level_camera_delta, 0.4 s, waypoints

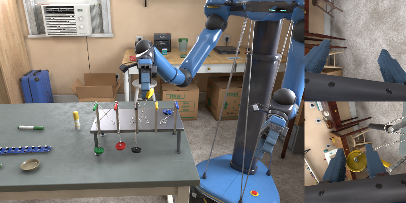R -26 325 827, 3 53 -85, -2 85 53, 39. L 378 498 703, -48 64 -59, 12 72 68, 94. Camera 636, 0 40 92, 100 0 0

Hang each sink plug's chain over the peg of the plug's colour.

R561513491500500500497 L500500500
